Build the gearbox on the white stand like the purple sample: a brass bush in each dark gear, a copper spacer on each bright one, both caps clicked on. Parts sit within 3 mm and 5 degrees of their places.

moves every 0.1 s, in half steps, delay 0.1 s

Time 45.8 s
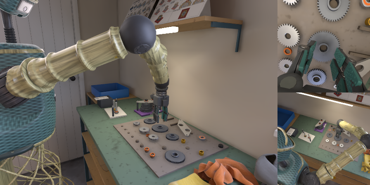C515 R535604490500600500591500540047e500490390

R499532498
R500540500
R498538501e508520506
R498532501e508522504
R498522501
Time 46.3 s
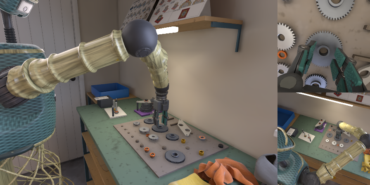C515 R535613490500600500591500540047e502495392

R498512501
R498506501
hold
R500500500500500500460
R499500498500500500460
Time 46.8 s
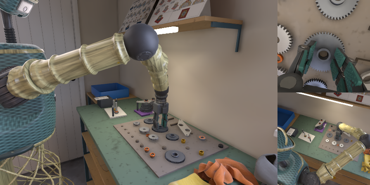C515 R536615490500600500591500540047e503495392

R499500498500500500460
hold
hold
R500500503500500500462
hold
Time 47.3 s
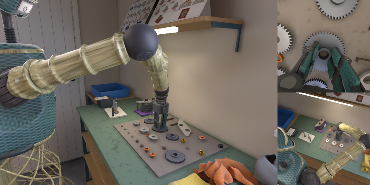C515 R535615490500600500591500540031e503495392

R498500501
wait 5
R498480501
R497460503
R487438513e488470495
R473424527e486464501
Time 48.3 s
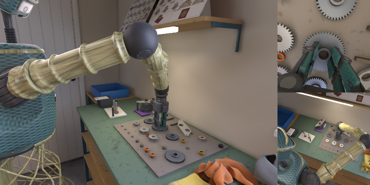C515 R535611490500600500591500540031e501492391

R453430546e488460520
R435444563e490462539
R426452568500498500500e490464547
R425454569e488466551
R425454569500498500500e488466554
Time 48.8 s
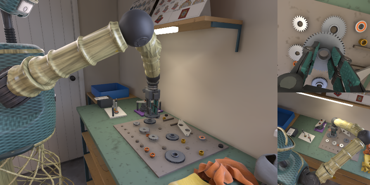C515 R520595505500600500591500541031e498481401

R425460572e488470561
R423466576500498500500e488472564
R422472575e486476568
R420480576501498502500e486480571
R420488576e484486575
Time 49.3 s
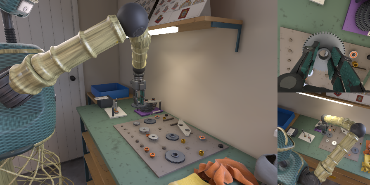C515 R498587525501600499591500542031e494474420

R420492576500498500500e484490578
R419496574500498500500
R420496576
R422496575e478498580
R422496575501498502500
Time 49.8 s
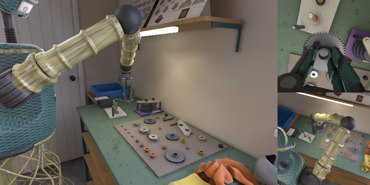C515 R479586544500600499590500543031e489472438

R422496572
R428496567502498499500e470498574
R436496560502498499500e472502564
R450504546e479508553
R465512534
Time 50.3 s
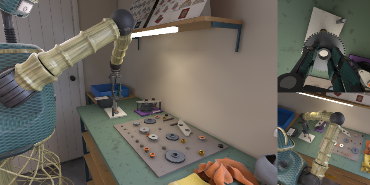C515 R457586564501600500589500545031e481472462

R481518518
R494518505
R499508498
hold
hold
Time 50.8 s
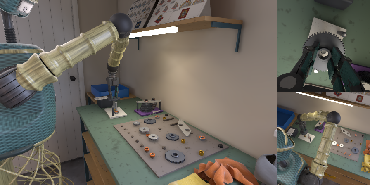C515 R454591567500600500589500545031e480474465

hold
R500514500
R500532500
R499548498e507528515
R500554497
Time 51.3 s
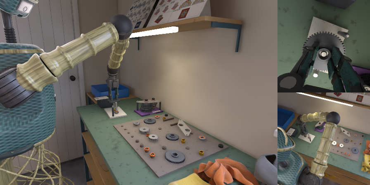C515 R454597567500600500589500545031e480477468

R500552497
R500544500500500500500
R498532501
R497520503
R499510498
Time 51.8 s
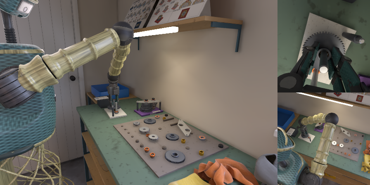C515 R454609567500600500589500545031e481483472

R500506497e506510501
R500508500
R500514500
R500512500
R497508500
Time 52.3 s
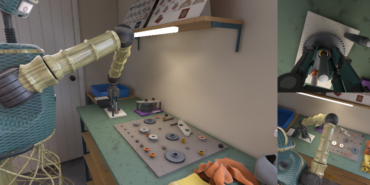C515 R454613567500600500589500545031e482486473

R497502500
hold
hold
R499502498500500500510
hold
R500502500
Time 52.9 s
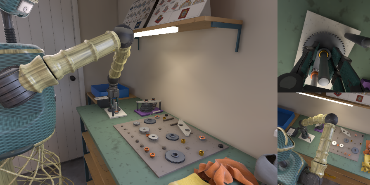C515 R453614567500600500589500545041e481486474

hold
R500490500
R500468500
R500440500e499472477
R500416500e497462468
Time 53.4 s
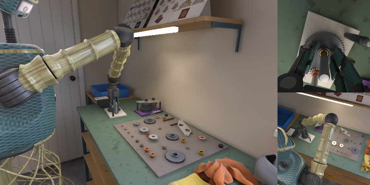C515 R454611567500600500589500545042e481484473

R502412499e496460467
R502422496
R510442484498500501515
R523466465
R540486444e521488441
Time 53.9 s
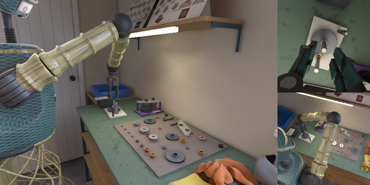C515 R455590566500600500589500545043e480473464

R551496427500502500500e529492425
R557500417e530494416
R558502416500502500500e527494416
R558502416e524496416
R560502415e521498413
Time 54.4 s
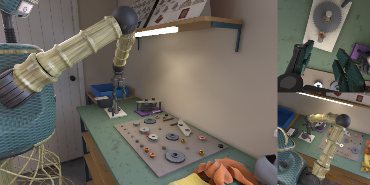C515 R470588544500600501590500544056e489471438

R560502415499502498500e517500414
R560502415e514502413
R558508416497502500500e514506416
R557518417498504501500e513510422
R554530424e513516430
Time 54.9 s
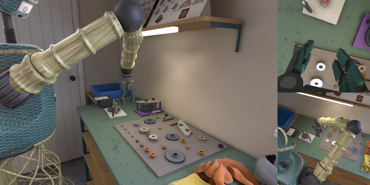C515 R486590520500600500591500542056e493472414

R548542432e513522443
R538546443499502498500e513524459
R530542457e511522473
R520534471
R513524481
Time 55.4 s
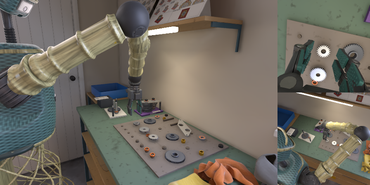C515 R497601504500600500591500541056e497478403

R506514492
hold
hold
hold
R500516500
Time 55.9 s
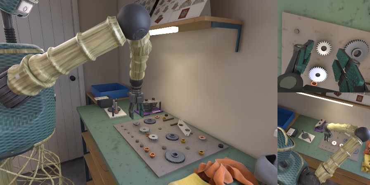C515 R499604503500600500591500541057e497479403

R501534502
R501542502e511524514
R498538501
R497532500
R498522501
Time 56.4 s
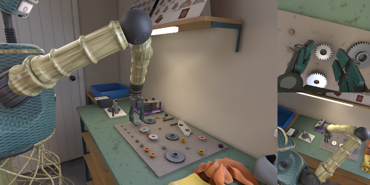C515 R499613503500600500591500541056e499484407

R500514500
R500508500
hold
hold
R498500501500500500460
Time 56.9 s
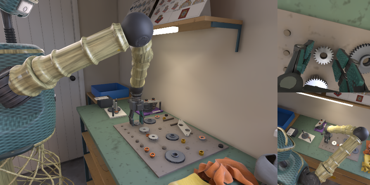C515 R499616503500600500591500541057e500484408

R500500500500500500460
R500500500500500500460
R500498500500500500490
R498498501500500500490
R498500501500500500490
R500500500
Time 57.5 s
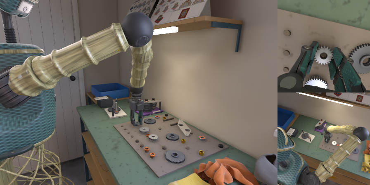C515 R499616503500600500591500541037e500484408

hold
hold
hold
hold
R498480501
R498460501e492484484
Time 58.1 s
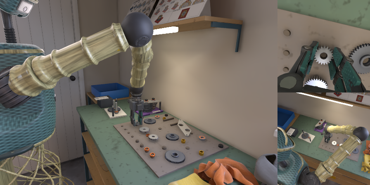C515 R499615503500600500591500541037e500485408

R494442505e488476482
R489436512e485470489
R488444517e487474500
R487462519
R487474516
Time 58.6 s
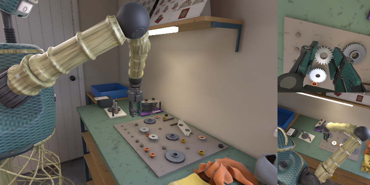C515 R496600506500600500591500541037e496477405

R487478516
R477468529
R464458548e489478534
R450456565e488478554
R441466577e485480570
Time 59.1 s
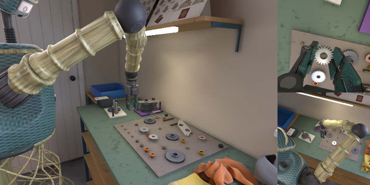C515 R488591516501600500591500540037e493472413

R435480582e485486582
R433490583e484492588
R435496584e483496589
R433498586501500502500e481502590
R438500579e481502581
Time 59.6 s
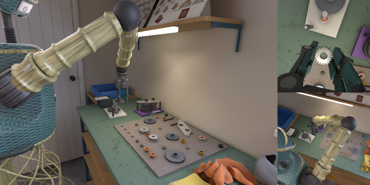C515 R470588539500600499591500540037e488469438

R446502567e480504571
R459508551e486508555
R471514537e491510543
R485520520
R495520507
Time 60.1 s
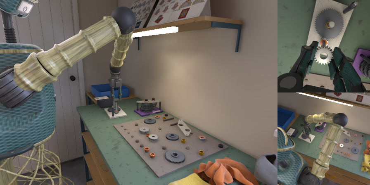C515 R460591552500600500591500540037e484471451

R500512500
R499504498
hold
hold
R500504500
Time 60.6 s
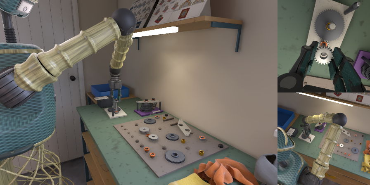C515 R460593552500600500591500540037e484472453

R500508500
R500508500
R500506500
R500506500
R498506501
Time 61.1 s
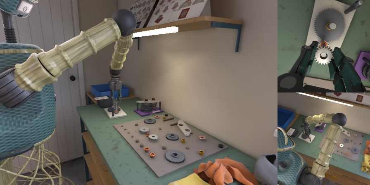C515 R460595552500600500591500540037e485473454

R498504501
hold
hold
R500518500
R500540500e507524515
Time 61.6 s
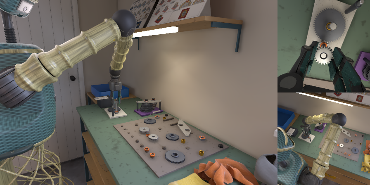C515 R460596552500600500591500540037e485473454

R500554500e508530519
R500556500e506528521
R497546500e505524519
R497536500
R500522500
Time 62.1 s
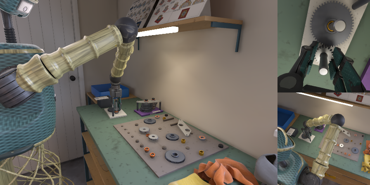C515 R460611552500600500591500541037e486481460

R500512500
hold
hold
R500504500500500500516
hold
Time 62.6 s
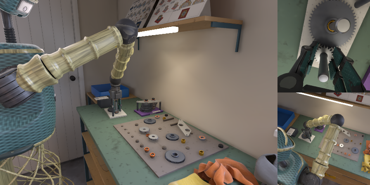C515 R460612552500600500591500541037e486481461

hold
hold
R497486500
R497464500
R500438500e495472475
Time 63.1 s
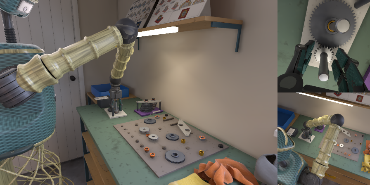C515 R460611552500600500591500541053e486481460

R500418500e495464465
R502416496e492462465
R504424492e492464465
R509448477498500501484e500474459
R520474452e510482446
